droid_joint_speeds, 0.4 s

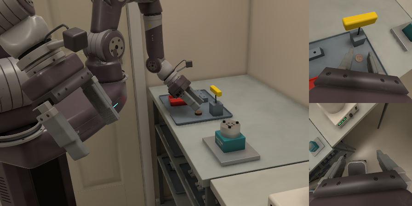R joints 27 -18 6 144 39 30 118, 321 -244 280, 47 11 -87, 8 -99 -8, 94. L joints 76 17 60 102 106 46 2, 281 438 46, 72 4 -69, 6 -100 1, 43. Torso joints 696. Base. Camera 601 -594 503, -41 83 -38, 91 41 -7

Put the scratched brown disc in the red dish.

[0.00, 0.00, 0.00, 0.00, 0.00, 0.00, 0.00, 0.00, -0.02, 0.15, 0.08, -0.16, 0.08, 0.02, -0.09, 0.54, 0.000, 0.000, 0.000, 0.000]
